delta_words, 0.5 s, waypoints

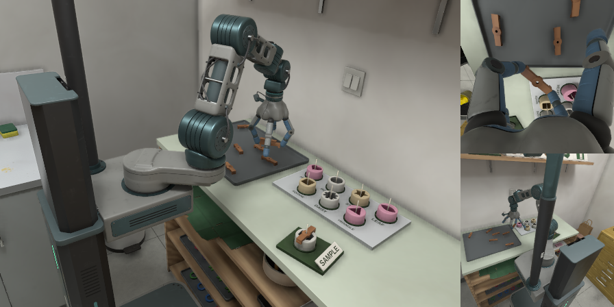R 161 574 1191, 0 100 0, 98 0 -21, 71, tips 0 -44 157, 112 0 148, 0 46 157, -112 0 148. Base. Camera 713, 1 47 88, 100 -3 0

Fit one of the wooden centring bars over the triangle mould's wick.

R right 130 up 1 near 151 cw 25 close 15t500503499i500500500m500494499r500500500 B500500500
